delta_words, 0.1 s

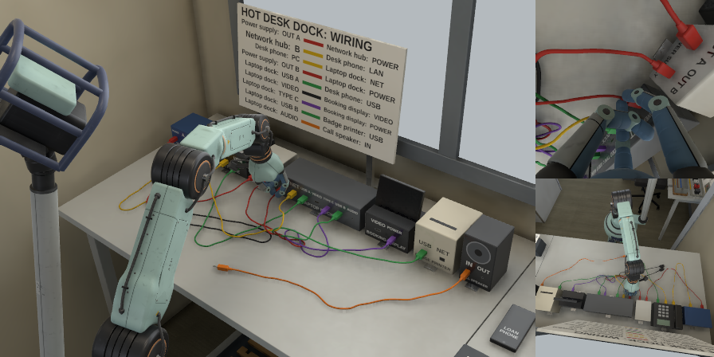R -57 1137 1529, 18 96 21, 63 -27 73, 14, tips 0 29 102, 8 0 146, -9 0 146. Base. Camera 1179, -4 58 81, 100 7 0

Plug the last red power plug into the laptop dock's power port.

R right 7 away 8 tipaway 0 open 12t500500501i494516502m506519502 B500500500
